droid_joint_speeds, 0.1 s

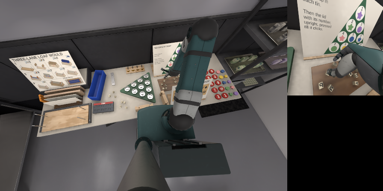R joints 13 48 124 -22 27, 517 -73 90, 0 28 -96, 82 -55 -16, 20, tips 16 22 124, 15 72 126, 6 44 74. Torso joints 827. Base. Head -3 68. Camera -3 170 893, 37 -2 -93, -5 -100 0

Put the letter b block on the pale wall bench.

[0.15, 0.20, -0.23, -0.03, -0.12, 0.79, 0.000, 0.000, 0.000, 0.000, 0.000, 0.000, 0.000, 0.000, 0.000, 0.000, 0.000, 0.000, 0.00, 0.00, 0.00]
